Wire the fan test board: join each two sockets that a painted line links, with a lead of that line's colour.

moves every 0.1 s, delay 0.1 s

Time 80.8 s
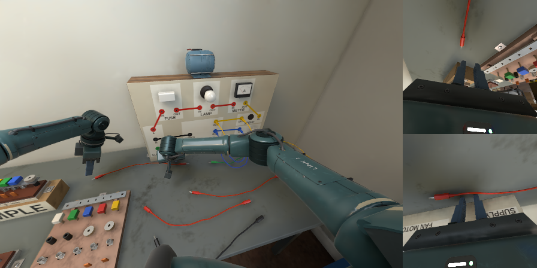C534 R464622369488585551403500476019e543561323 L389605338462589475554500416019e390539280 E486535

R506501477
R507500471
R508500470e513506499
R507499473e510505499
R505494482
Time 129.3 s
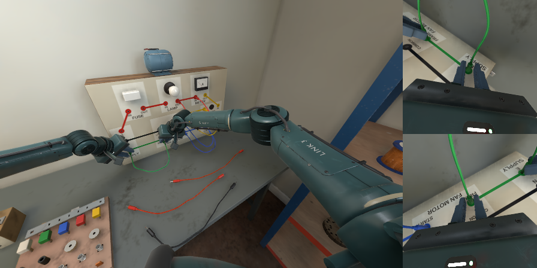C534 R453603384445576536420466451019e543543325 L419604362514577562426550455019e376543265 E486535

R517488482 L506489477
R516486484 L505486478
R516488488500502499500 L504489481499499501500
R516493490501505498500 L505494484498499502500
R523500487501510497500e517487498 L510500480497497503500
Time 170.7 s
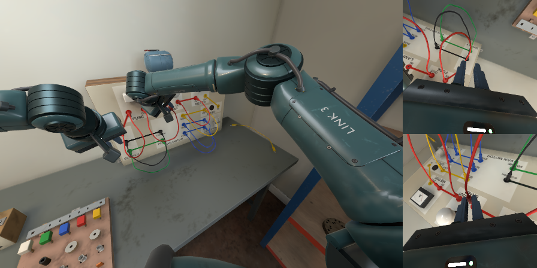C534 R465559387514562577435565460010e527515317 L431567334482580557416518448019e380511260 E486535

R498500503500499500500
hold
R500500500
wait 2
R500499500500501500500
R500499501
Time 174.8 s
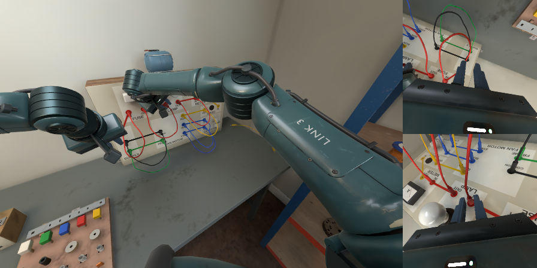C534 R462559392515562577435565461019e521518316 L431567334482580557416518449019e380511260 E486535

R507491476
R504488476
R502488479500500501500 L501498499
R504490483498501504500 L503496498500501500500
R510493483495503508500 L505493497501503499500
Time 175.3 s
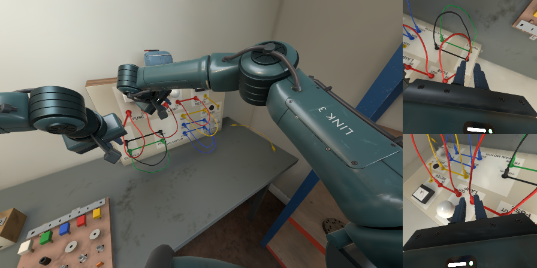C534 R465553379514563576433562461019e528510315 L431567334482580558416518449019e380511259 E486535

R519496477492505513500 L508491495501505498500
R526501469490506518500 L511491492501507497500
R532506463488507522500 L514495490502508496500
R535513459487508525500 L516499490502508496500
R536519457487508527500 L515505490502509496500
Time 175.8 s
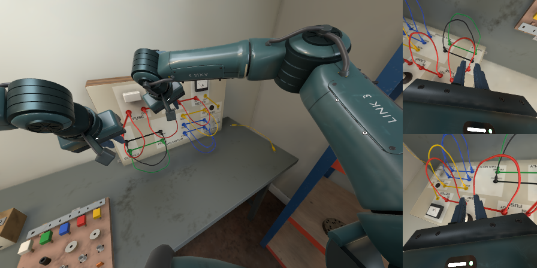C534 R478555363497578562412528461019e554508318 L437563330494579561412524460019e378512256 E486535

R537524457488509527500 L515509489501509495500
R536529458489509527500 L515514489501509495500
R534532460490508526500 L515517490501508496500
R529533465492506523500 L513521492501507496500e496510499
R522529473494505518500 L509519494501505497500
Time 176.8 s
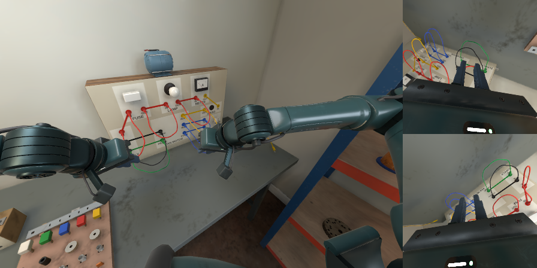C534 R500575336459577550409466478019e598528310 L447575323514577563409534478019e374520254 E486535

hold
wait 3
L499500501
hold
hold
hold
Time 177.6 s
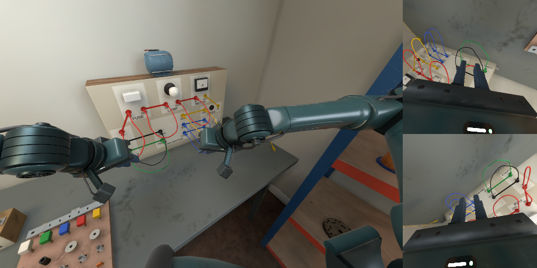C534 R500575336460577549409466478019e598528310 L447575323514577563409534478019e374520254 E486535

B498500497
B487498486
B471496469
B457494455
L502498497 B453494450
B458494455
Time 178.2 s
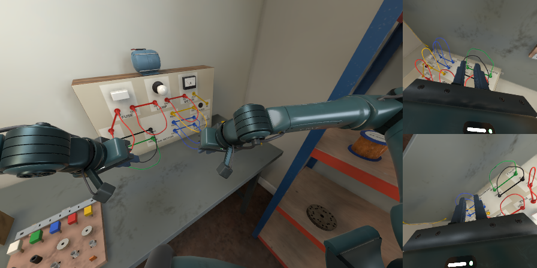C534 R500575336459577549409466478019e597528310 L447575323513577563409534478019e373520254 E486535

B470496467
B487498485
hold
hold
hold
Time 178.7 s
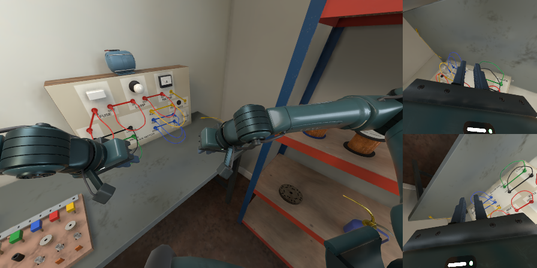C534 R500575336459577549409466478019e598528310 L447575323513577563409534478019e374520254 E486535

hold
hold
hold
R501501502 L499500500
R503502505 L498500499
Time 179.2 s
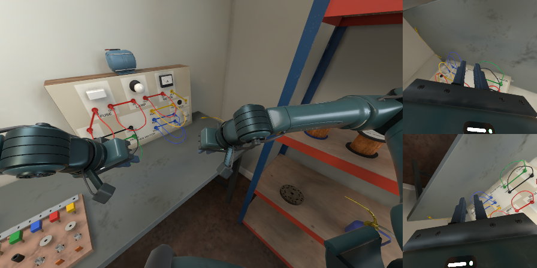C534 R500575336459577549409466478019e598528310 L447575323514577563409534478019e374520254 E486535

R509505514501501499500 L494499498499500501500
R515508524502502497500 L490498496
R521513535503503496500 L486498494499500502500
R526516544504504496500 L482498492498501502500
R530518550504504496500 L480497492498501502500
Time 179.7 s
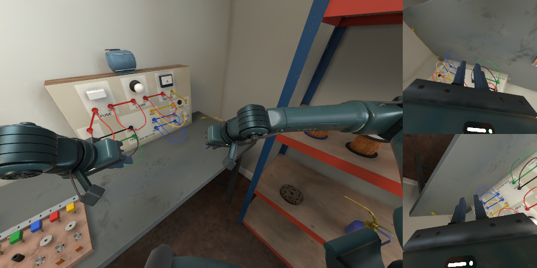C534 R511582354467577555406473481019e602532307 L439574320512579561408531478019e371521248 E486535

R532519551504504495500 L479497492498500502500
R532519552504505495500e502506499 L478497492498500503500
R532520553504505495500e498503502 L478497492498500503500
R532519553504504495500 L478497491498500503500
R532519552504504495500 L478497491497501502500
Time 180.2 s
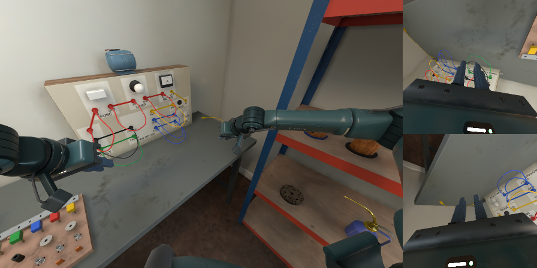C534 R529593382478576562402483487019e603536307 L428573316508581558406526477019e366524236 E486535

R531519552504505495500 L478497492497501502500
R531519553504505494500 L478497492498500503500
R532520554504504494500 L478497492498500503500
R531520552503504495500 L479497492498500502500
R530522551503504495500 L479497492498500502500
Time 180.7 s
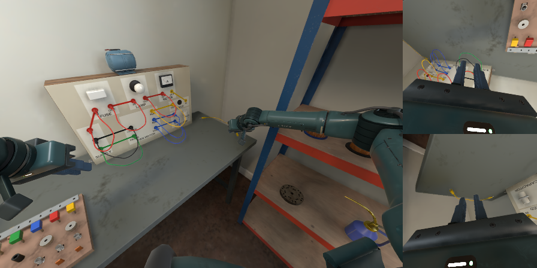C534 R545602407490573567400493493019e595541313 L417571312506584555405521477019e364529225 E486535

R527524547503504495500 L480497492498500503500
R522524538503504496500 L484498494498500502500
R515521529503503497500 L488498496
R508515517 L493499497499500501500
R503510508
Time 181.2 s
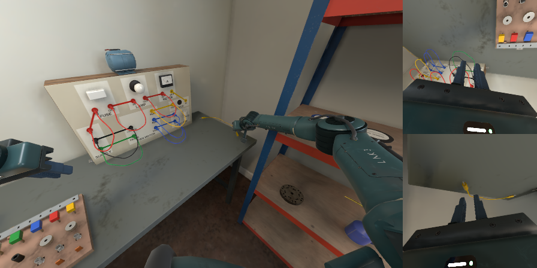C534 R557614425499571571400500498019e582549320 L409570309503585552404518477019e364532220 E486535

R500506503 L499500500
hold
hold
hold
hold
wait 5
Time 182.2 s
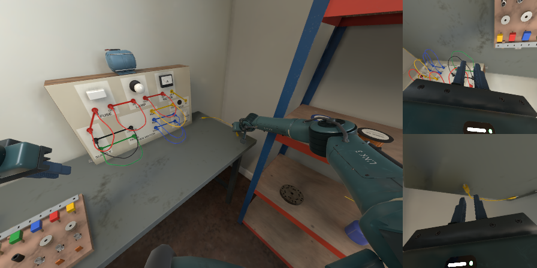C534 R556615425499571571400500498019e581550320 L409570309503585552404517477019e364532220 E486535

R500501501
R501503501
R502509501
R503513502
R501515501
R500514501
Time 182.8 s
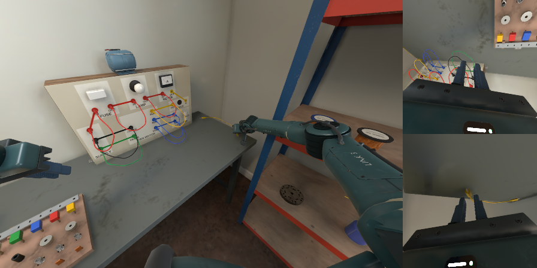C534 R557621426499571571400500498019e579553320 L409570309503585552404517477019e364532220 E486535

R501511500
R500505500500500500481
hold
hold
hold
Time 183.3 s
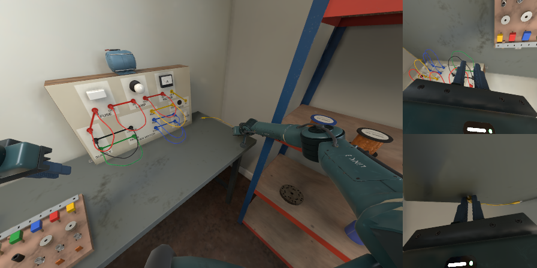C534 R558622426499571571400500498010e578555321 L409570309503585552404517477019e364532220 E486535

hold
R499500500
R498496500
R497485501
R496475500500501500500
R490470494500502500500
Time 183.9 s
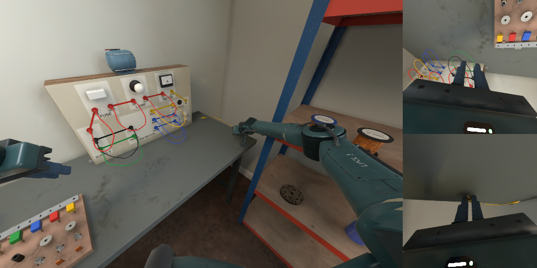C534 R557618426499571571400500498010e579552320 L409570309503585552404517477019e364532220 E486535

R484473486500503500500
R475482474500505500500
R468492464500507500500
R462499457500509500500e501489500
R459502452500509500500
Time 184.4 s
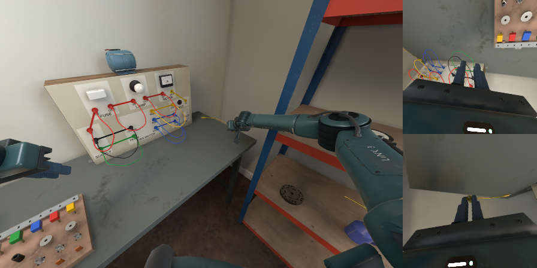C534 R542609411506571571400500509010e584544319 L409570309503585552404517477019e364532220 E486535

R458503451500509500500
R458504450499510500500
R458504450499510500500
R458504450499510499500
R458504450499510499500
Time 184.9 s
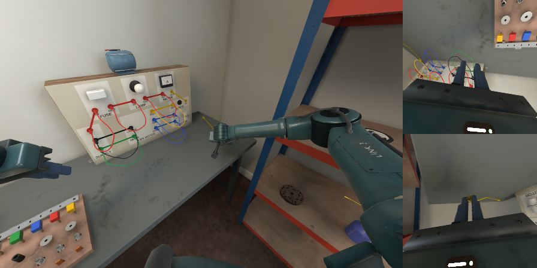C534 R519610385519571568404500526010e574544323 L409570309503585552404517477019e364532220 E486535

R458503451500510500500
R458503451500509500500
R458503451500509500500
R459503452500510500500
R459504451499510500500e445507497
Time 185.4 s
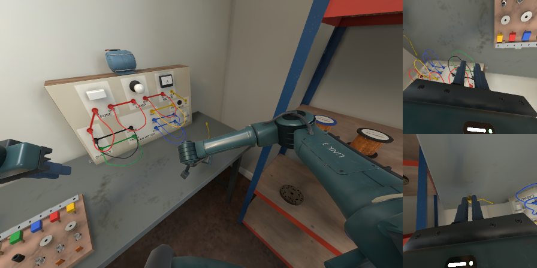C534 R499612362529570565409500541010e551549326 L409570309503585552404517477019e364532220 E486535

R458504451499509500500e438493493
R458505451499509500500e435483488
R461507454500509500500e436485482
R465511457500509500500e446500479 L501499500e500498499
R471515465500507500500
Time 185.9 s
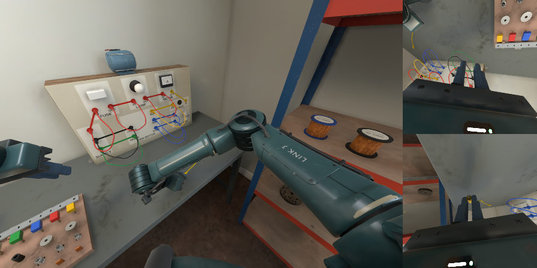C534 R475615334541570558418500558010e519545318 L409570309503585552404517477019e364532220 E486535

R478517475499505500500
R487516486
R494512494500501501500
R499507498
R500503500
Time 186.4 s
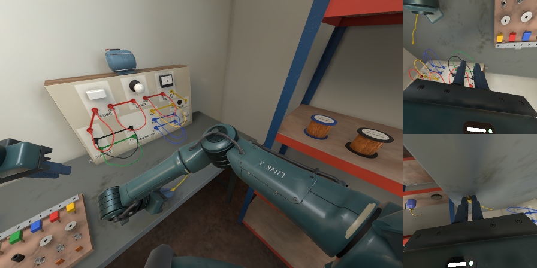C534 R468622327544571555422500562010e510552313 L409570309503585552404517477019e364531220 E486535

R500501501
hold
hold
R500500500500500500510
hold
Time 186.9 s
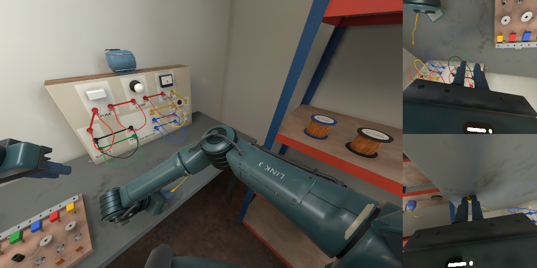C534 R468622327544571556422500562010e510552313 L409570309503585552404517477019e364531220 E486535

hold
hold
hold
R500499500
R500497500
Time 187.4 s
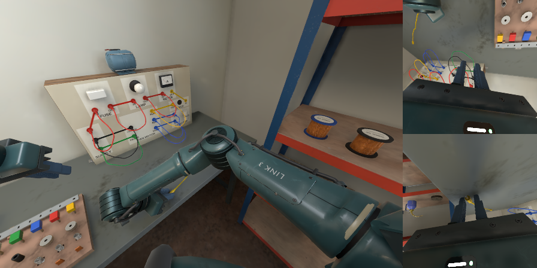C534 R468622327544571556422500562020e510552313 L409570309503585552404517477019e364531220 E486535

R500489500
R500482500
R500476501
R501474500
R501478500
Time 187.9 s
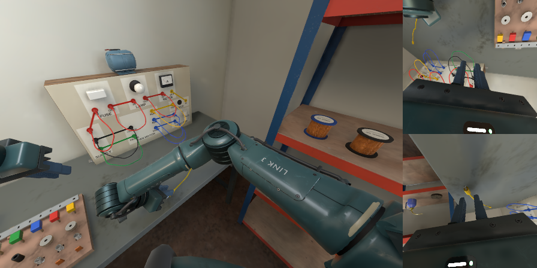C534 R468612327544571555422500562020e512546315 L409570309503585552404517477019e364531220 E486535

R500486500e498489500
R500494500e497489499
Re497491498
R500500500
hold
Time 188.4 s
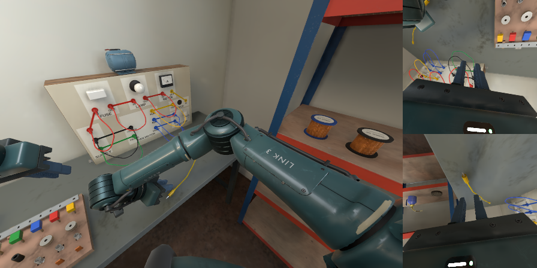C534 R468609327544571556422500562020e511541315 L409570309503585552404517477019e364531220 E486535

hold
B502498500
B505491500
B509483501
B512476501
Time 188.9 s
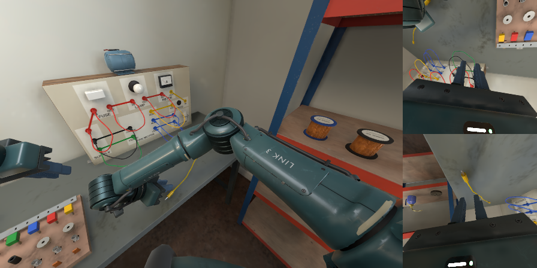C534 R469609327544571555422500562020e510541314 L409570309503585552404517477019e363532219 E486535

B514474500
B513477500
B509484500
B503493500
hold
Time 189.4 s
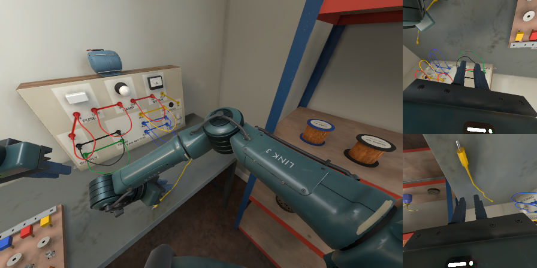C534 R468609327544571555422500562020e511541314 L409570309503585552404517477019e364531220 E486535

hold
hold
hold
hold
hold
R501500502
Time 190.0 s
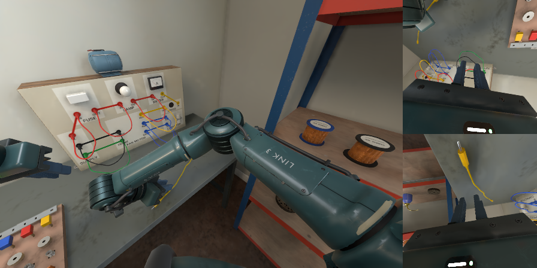C534 R469609327544571555422500562020e511541315 L409570309503585552404517477019e364531220 E486535

R502500506500499500500
R505500517499497501500
R509500528498496501500
R514500542498494501500
R517500552498492502500
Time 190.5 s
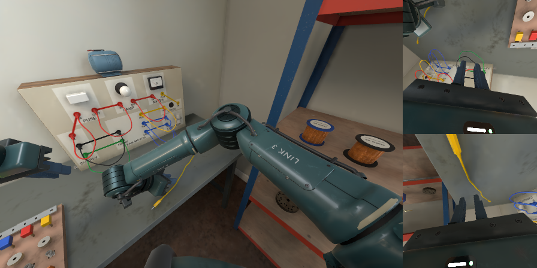C534 R473609341538573557417500556020e519539318 L409570309503585552404517477019e364531220 E486535

R519500559497490502500
R519500561497490502500
R520500563497490502500
R520501562497490502500
R520501562497490502500
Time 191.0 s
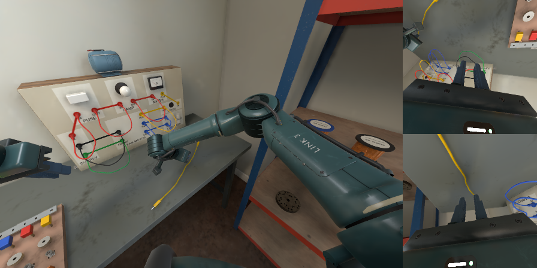C534 R483609371527577558409500542020e536536324 L409570309503585552404517477019e364531220 E486535

R519503561497490501500 L499500500
R518505559497490501500
R516508552497491501500
R513511540498494501500
R507512527499496501500
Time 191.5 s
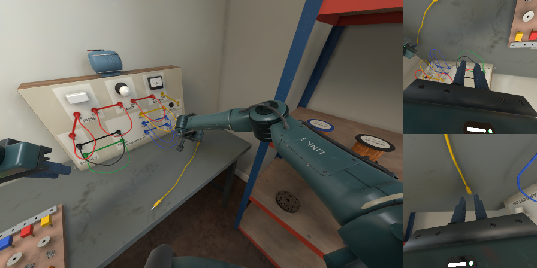C534 R494613401516581557404500526020e540543325 L409570309503585552404517477019e364532219 E486535

R503510514500497501500
R501507506
R500504502500500500500
hold
hold
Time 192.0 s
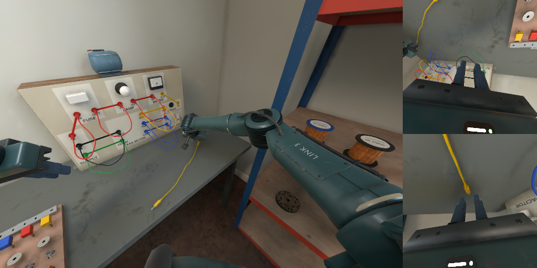C534 R494615404515581557403500525020e539546325 L409570309503585552404517477019e364532220 E486535

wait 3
R500501500
R501503500500499500500
R502508500
R503513501500499500500
R502515501
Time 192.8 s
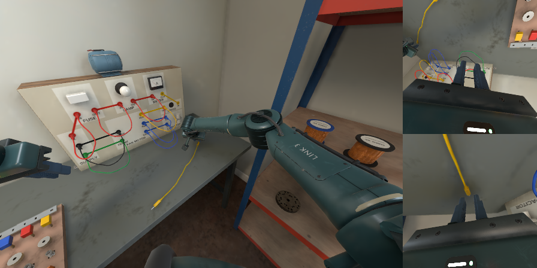C534 R495618404514581557403500524020e539548325 L409570309503585552404517477019e364532220 E486535

R501514501
R500510500
R500505500500500500480
hold
hold
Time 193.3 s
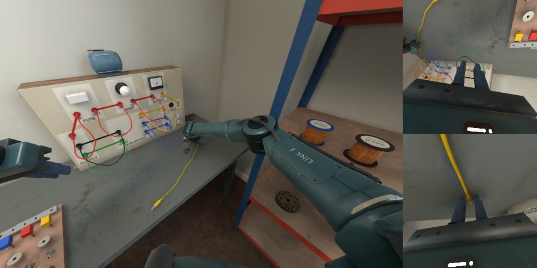C534 R495623404514581558403500523012e538551324 L409570309503585552404517477019e364532220 E486535

R499502500
hold
R499500499
R499495499
R500485498
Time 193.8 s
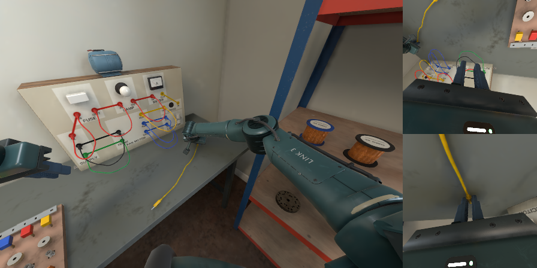C534 R495621404514581557403500523010e538550324 L409570309503585552404517477019e364532219 E486535

R501473497 L502501500500499500500
R502465496500499500500 L507504502500495501500
R506463496500498500500 L513509505500490501500
R511465497500496500500 L521514509500483502500
R516470498499495500500 L528518512500477503500
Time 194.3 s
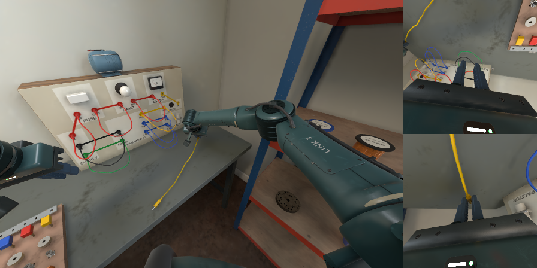C534 R498605402512581558402500520010e548538326 L414573311494585552408516463019e365527229 E486535

R519474499499494500500 L535521514500473503500
R521478499500494500500 L537523515500471503500e538473584
R522483499500494500500 L537524516500470503500e550481584
R521489498500494500500 L538524515499470503500e557493577
R521495499500494500500 L539524515499469503500e561504568
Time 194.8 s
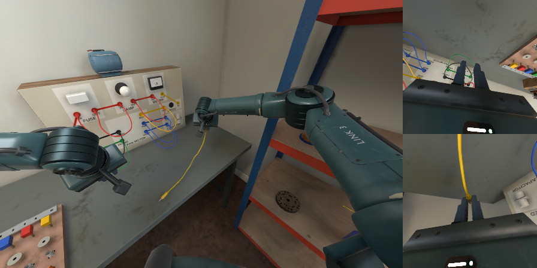C534 R508595401505581559400500509010e563531325 L433586319463584540438510422019e387516271 E486535

R521499499500494500500 L538524515499470503500e561513556
R521502499500494500500 L539524515498470502500e560519546
R521505498500494500500 L539524515498470502500e559523537
R521512498500494500500 L538524515498471502500
R521518498500494500500 L538525515497471502500
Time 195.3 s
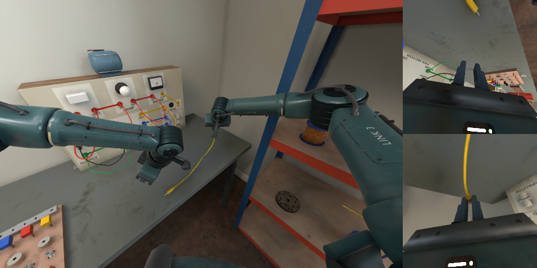C534 R520596400498581559400500497010e576531322 L454598327444582510489505401019e419526294 E486535

R520523498500494500500 L537526515497472501500
R518526498500495500500 L534528515498474501500
R514526497500496500500 L528528513498478500500
R510523497500496500500 L521525510499483500500
R505516497 L512519506500490500500
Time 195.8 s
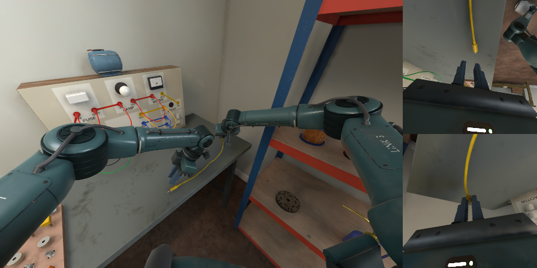C534 R528609399493581558401500488010e583537319 L471612333444581480533500406019e445544299 E486535

R502509497 L505513504500495500500
R500505498 L501507502
hold
hold
L500500501
hold
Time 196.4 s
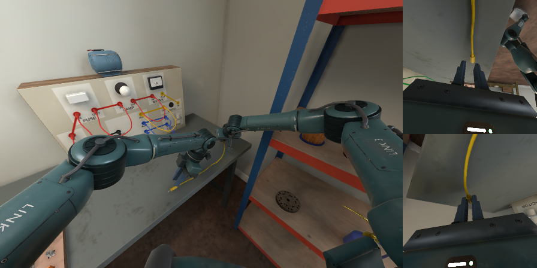C534 R529612398493581558401500488010e584538319 L472616334445581478538500407019e449548298 E486535

hold
hold
L499500499500498500500
L498500498500495500500
L496501497500490500500
L495503495500486500500
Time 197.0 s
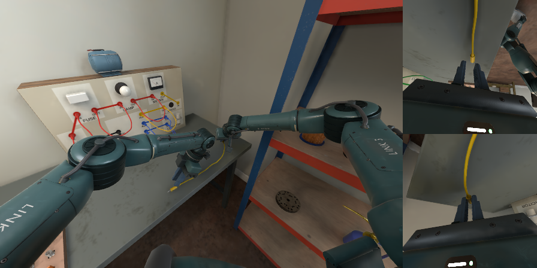C534 R529612398493581558401500488010e584538319 L471616333448581472547500412019e448548298 E486535

L495509495500486500500e499502500
L496514495500488500500e504496500
L498515497500493500500e508497500
L499514499500497500500
L500510500
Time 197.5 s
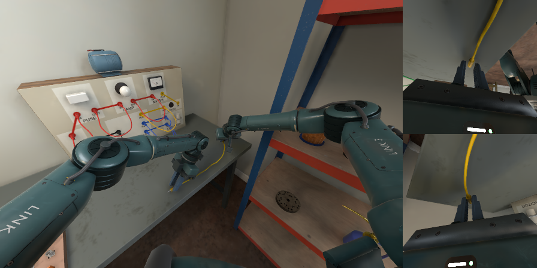C534 R529612398493581558401500488010e584538319 L470623331453581465559500419019e450549298 E486535

L500506501500500500481
hold
hold
hold
L501505499
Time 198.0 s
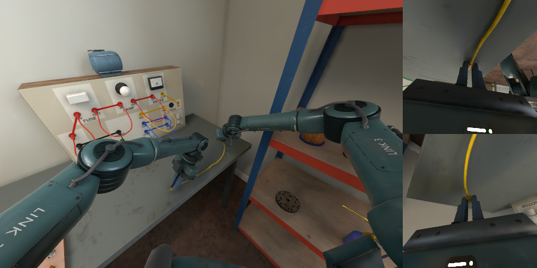C534 R529612398493581558401500488010e584538319 L469623332452580465560500420010e451550298 E486535

L501503499
L501498499
R499500500 L502488500500501499500
R498498498 L501475502501502499500
R494495493500499500500 L497467502501505500500
R489493488500499501500 L492466500501510501500
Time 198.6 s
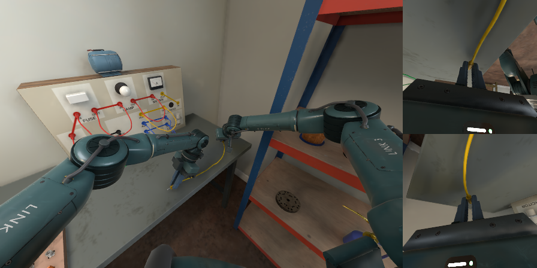C534 R528611397492581558401500487010e584538319 L469614332452581468556501417010e447543299 E486535

R482490481499499502500 L485470498501516501500e480466500
R476486474499499502500 L478475496501522501500
R472482469499498502500 L473479494502526501500
R469481466499498502500e497488500 L471482493503529500500
R469481466499498502500e494487501 L471482493503530500500
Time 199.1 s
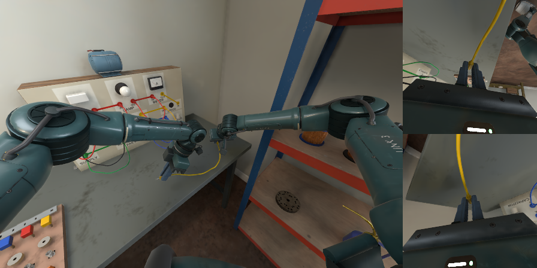C534 R516605385488581557401496485010e584534319 L459602330443581489524504403010e431526297 E486535

R468481466499498502500e492489502 L470482493502530500500
R468480466499499503500e489490503 L470482493502529500500
R468480466499499503500e487488503 L470482493502529500500
R469481466499498503500 L470482493502529500500
R469481466499498502500 L470483493502530499500
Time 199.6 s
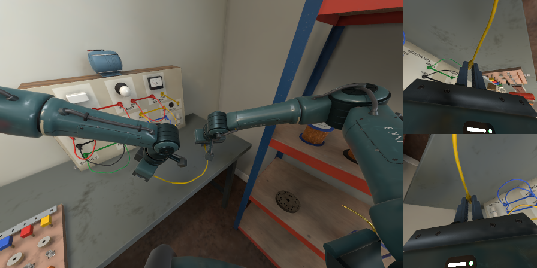C534 R497593365482581556402491482010e578527320 L442591327449581528464509407010e408511285 E486535

R468481466499498502500 L470483493502530499500e450484458
R468481466499498502500 L470482493502529499500e449489451
R469481466499498503500 L471482493502529498500e448498443
R469481466499498503500 L471482493502529498500e447509436
R469481467499498502500 L471482493502529498500e449525432
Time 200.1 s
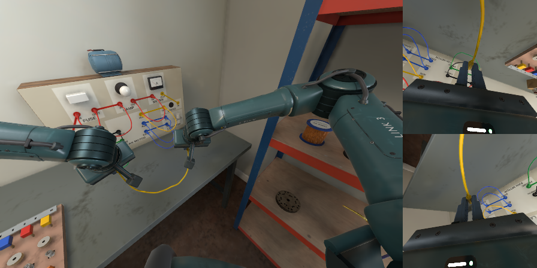C534 R482583348477581554403486479010e566521322 L427583323471581551424513436010e380508257 E486535

R471482469499498502500 L472483494501528498500e456537433
R475486473 L475486495501523499500e470536444
R481488479500499502500 L480489496500518499500
R488492487 L488493498500512499500
R494496493 L494496499500507500500
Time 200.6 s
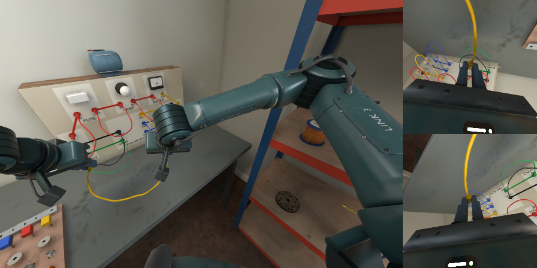C534 R468575334473581553404483477010e555516322 L415575321499581559405518475010e366524231 E486535

R497499498
hold
L500500500
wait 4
R501500500
hold
